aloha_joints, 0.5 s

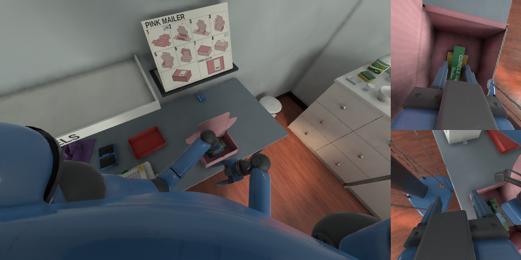R joints -2 -20 125 43 -108 -105, 276 -63 135, -14 65 -75, 89 42 20, 72. L joints -33 5 91 8 -76 -21, 459 -61 45, 22 -30 -93, -80 -60 0, 38. Torso joints 727. Base. Head 10 60. Camera 96 11 856, 49 9 -87, 17 -98 0
[-0.568, 0.092, 1.591, 0.136, -1.326, -0.374, 0.40, -0.033, -0.349, 2.174, 0.757, -1.881, -1.831, 0.77, 0.727, 0.000, 0.000, 0.000, 0.174, 1.048]

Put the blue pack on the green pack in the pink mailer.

[-0.576, 0.056, 1.727, 0.146, -1.423, -0.394, 0.40, -0.039, -0.475, 2.259, 0.748, -1.845, -1.857, 0.77, 0.727, 0.000, 0.000, 0.000, 0.173, 1.048]
